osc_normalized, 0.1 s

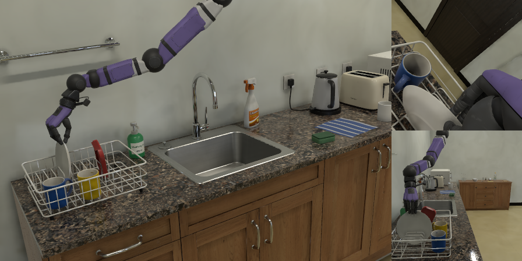R 671 -145 215, -2 -4 -100, 97 26 -3, 1, tips 17 35 120, 21 52 120, 4 48 123, -12 47 119, -28 51 106. Base. Camera 994 1483 786, -47 -82 -34, -86 51 -6

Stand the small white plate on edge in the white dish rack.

[-0.001, 0.000, 0.003, 0.000, 0.000, 0.000, 0.82, -0.002, -0.019, 0.001, 0.000, 0.027, 0.005, 0.000, 0.032, 0.004, 0.000, 0.026, -0.003, 0.000, 0.022, 0.001, 0.000, 0.000, 0.000]
